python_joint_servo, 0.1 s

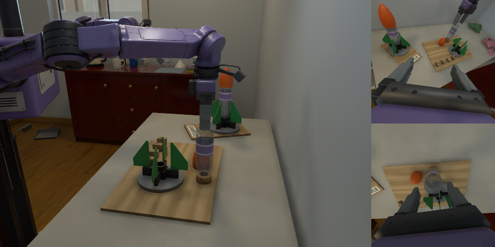R joints 114 39 56 56 -32 -105 -121, 630 -370 205, 0 0 -100, -27 -96 0, 68. L joints 125 59 68 118 103 43 -10, 516 81 310, 41 -68 -61, -81 -58 10, 94. Torso joints 744. Base. Camera 437 -1103 486, 17 92 -36, 98 -18 0
right.servo_j([1.991, 0.676, 0.986, 0.979, -0.551, -1.826, -2.105])
right.gripper.move(0.068)
left.servo_j([2.180, 1.037, 1.187, 2.059, 1.795, 0.756, -0.181])
left.gripper.move(0.094)
torso.move(0.744)
base.move(0.000, 0.000, 0.000)

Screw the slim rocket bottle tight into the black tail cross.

right.servo_j([1.991, 0.683, 0.984, 0.991, -0.564, -1.812, -2.107])
